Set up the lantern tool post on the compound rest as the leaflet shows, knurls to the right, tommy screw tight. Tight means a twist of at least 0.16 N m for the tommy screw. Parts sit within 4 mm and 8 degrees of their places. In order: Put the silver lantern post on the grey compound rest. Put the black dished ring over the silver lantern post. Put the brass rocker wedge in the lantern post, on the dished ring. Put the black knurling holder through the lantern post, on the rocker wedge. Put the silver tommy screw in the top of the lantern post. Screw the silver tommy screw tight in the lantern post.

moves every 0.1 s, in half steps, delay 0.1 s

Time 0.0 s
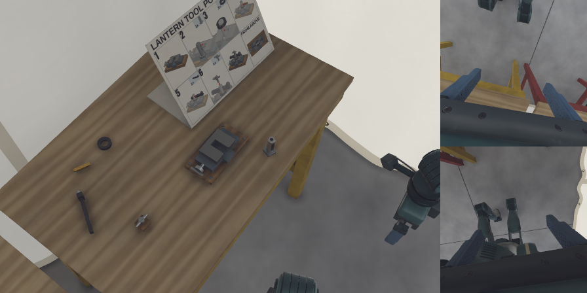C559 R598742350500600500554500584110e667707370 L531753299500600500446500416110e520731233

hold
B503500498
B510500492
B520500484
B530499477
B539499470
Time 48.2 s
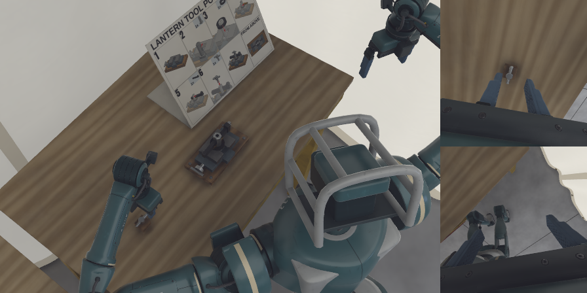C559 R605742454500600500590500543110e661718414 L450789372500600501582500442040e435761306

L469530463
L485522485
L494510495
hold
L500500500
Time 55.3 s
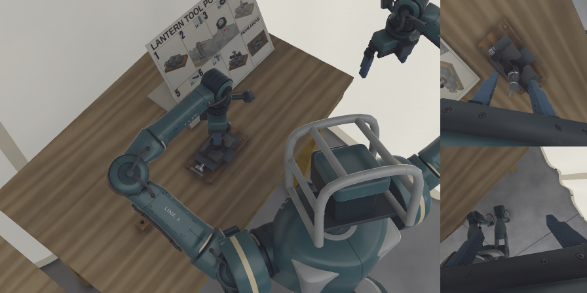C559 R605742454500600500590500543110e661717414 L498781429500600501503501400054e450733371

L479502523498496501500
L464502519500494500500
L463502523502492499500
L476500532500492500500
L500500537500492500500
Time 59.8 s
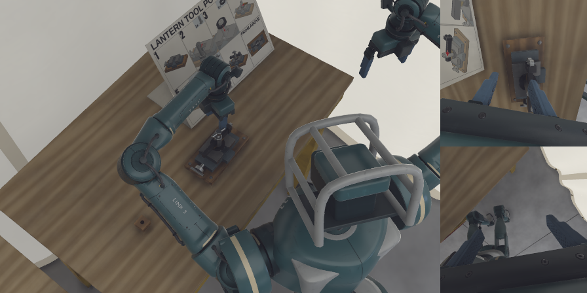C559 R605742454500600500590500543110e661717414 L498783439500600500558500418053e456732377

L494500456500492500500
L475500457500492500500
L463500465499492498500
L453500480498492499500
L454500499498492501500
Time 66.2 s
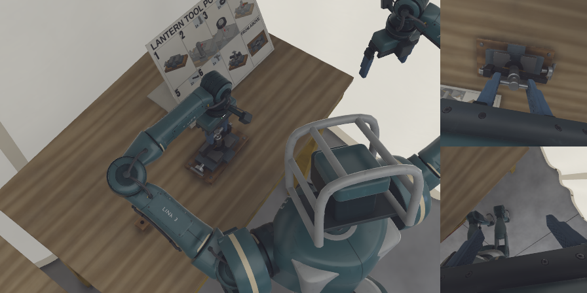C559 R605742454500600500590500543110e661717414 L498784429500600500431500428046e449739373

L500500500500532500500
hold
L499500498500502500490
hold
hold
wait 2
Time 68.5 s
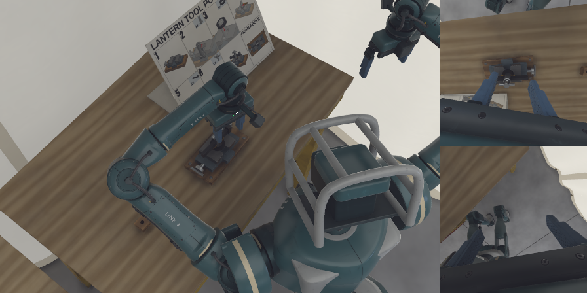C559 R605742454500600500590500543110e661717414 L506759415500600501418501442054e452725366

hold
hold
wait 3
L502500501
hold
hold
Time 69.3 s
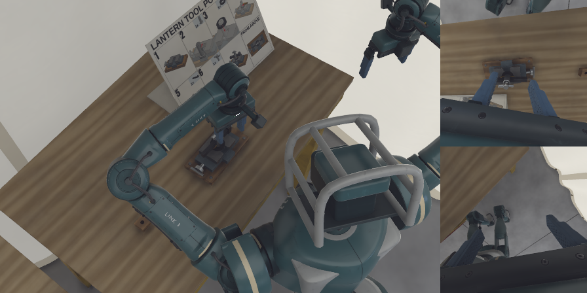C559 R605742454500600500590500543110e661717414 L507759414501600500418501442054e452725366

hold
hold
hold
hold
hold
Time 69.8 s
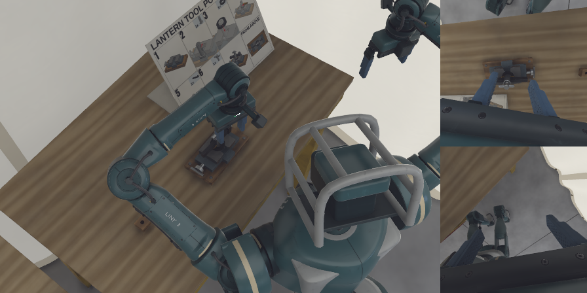C559 R605742454500600500590500543110e661717414 L507759414501600500418501442054e452725366

hold
hold
hold
hold
hold
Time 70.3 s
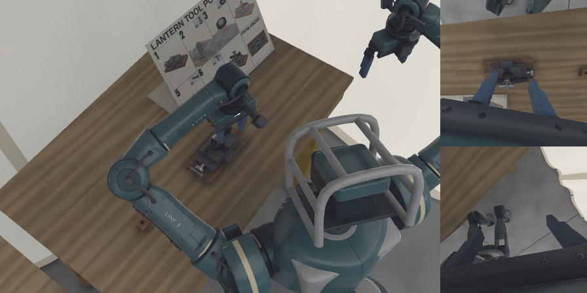C559 R605742454500600500590500543110e661717414 L507759414501600500418501442054e452725366

done
